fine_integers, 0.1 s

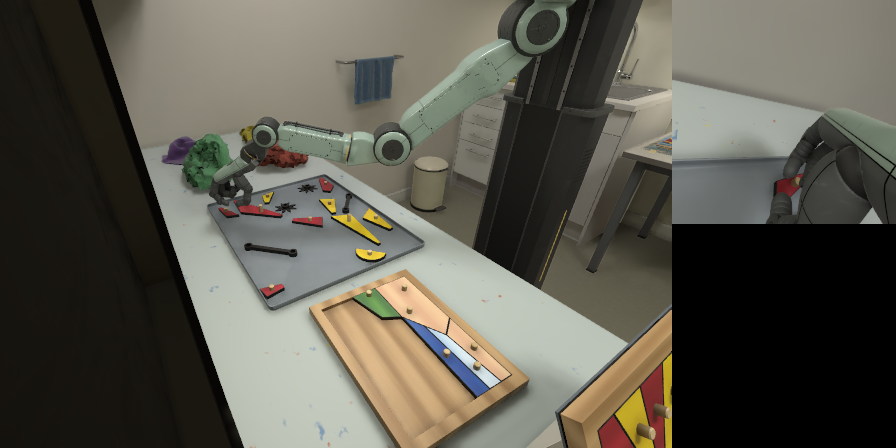R 725 -423 53, 2 -1 -100, 77 -64 2, 9, tips 22 36 129, 23 77 130, 8 52 89, -13 48 80. Base. Camera 940 547 566, -44 -73 -53, -85 52 -2
72493,-42340,5338,28262,13280,187,943,2229,3593,12869,2345,7670,13046,811,5223,8940,-1330,4825,7978,0,0,0

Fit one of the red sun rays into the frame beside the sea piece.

73427,-45903,4958,28773,11820,225,983,2235,3513,12882,2429,7731,13053,810,5230,8958,-1328,4824,7988,5,0,3
